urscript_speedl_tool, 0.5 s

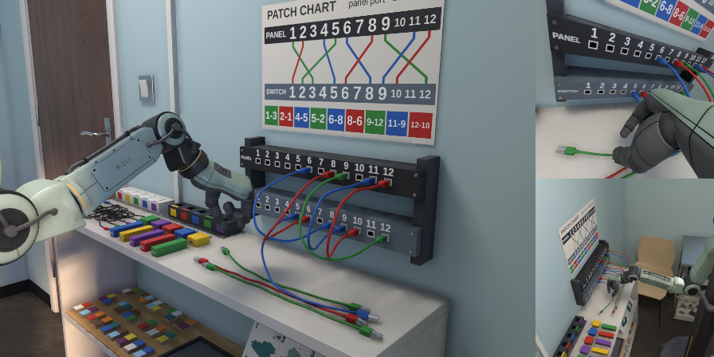R -79 302 976, 0 95 30, 99 -4 11, 8, tips 19 37 149, 21 76 150, 8 52 89, -14 49 79. Base. Camera 411, 0 20 98, 100 0 0

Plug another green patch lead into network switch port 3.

speedl(in_tool([-0.055, -0.047, 0.076, 0.31, -0.25, -1.09]), a=5)
rq_move(236)
set_thumb([0.000, 0.000, 0.000])
set_index([0.000, 0.000, 0.000])
set_middle([0.000, 0.000, 0.000])
set_ring([0.000, 0.000, 0.000])
set_base([0.000, 0.000, 0.000])
